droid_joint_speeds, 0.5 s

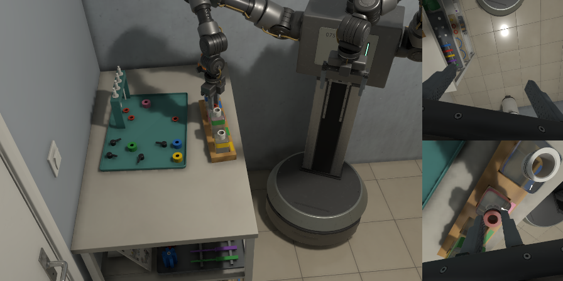R joints -27 122 5 132 -53 5 67, 342 -464 112, 1 -1 -100, -97 24 -1, 27. L joints 158 -5 -137 94 -27 63 -162, 457 23 399, 0 0 -100, 0 100 0, 110. Torso joints 743. Base. Camera 1636 48 1289, -65 -27 -71, -35 94 -4

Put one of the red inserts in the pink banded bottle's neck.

[-0.07, 0.00, 0.02, -0.04, 0.02, 0.00, -0.04, 1.00, 0.00, 0.00, 0.00, -0.01, 0.00, 0.00, 0.00, 0.00, -0.001, 0.000, 0.000, 0.000]
